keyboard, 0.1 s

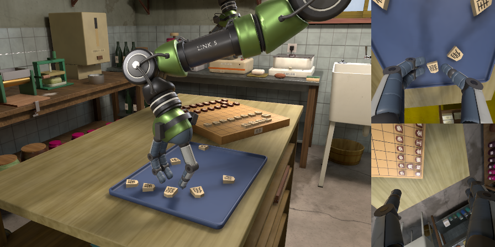R 147 99 1284, -21 96 16, -69 -26 67, 126, tips 0 -75 146, 12 74 147, -12 74 147. L -28 312 579, 1 100 2, 76 1 -65, 30, tips 0 24 146, 12 -23 147, -12 -23 147. Base. Camera 349, 0 31 95, 100 1 0

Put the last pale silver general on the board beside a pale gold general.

L> f4
